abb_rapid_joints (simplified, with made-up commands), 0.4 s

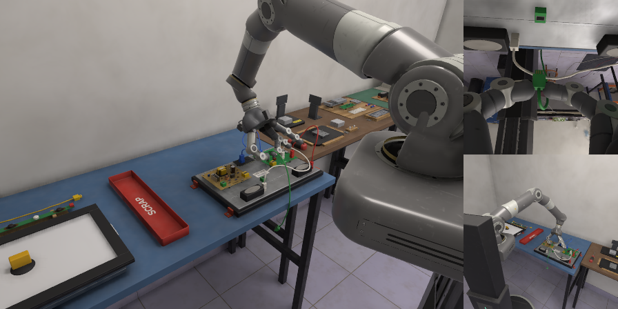R joints 24 68 -17 70 -22 92 44, 462 -322 935, -55 17 -81, -33 -95 2, 9, tips 0 -20 157, 30 126 156, 0 13 159, -30 126 155. Torso joints 917. Base. Camera 94 578 1447, 44 -77 -46, -86 -51 3
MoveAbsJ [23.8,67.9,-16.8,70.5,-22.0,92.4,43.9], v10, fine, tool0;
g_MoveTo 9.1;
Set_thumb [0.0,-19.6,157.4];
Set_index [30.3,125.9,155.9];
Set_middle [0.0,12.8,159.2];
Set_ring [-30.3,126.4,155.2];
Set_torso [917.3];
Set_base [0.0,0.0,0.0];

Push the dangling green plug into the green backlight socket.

MoveAbsJ [24.8,77.2,-16.1,59.9,-20.9,92.8,44.6], v200, fine, tool0;
g_MoveTo 0.0;
Set_thumb [0.0,-0.1,144.8];
Set_index [30.3,126.2,155.8];
Set_middle [0.0,-17.2,138.3];
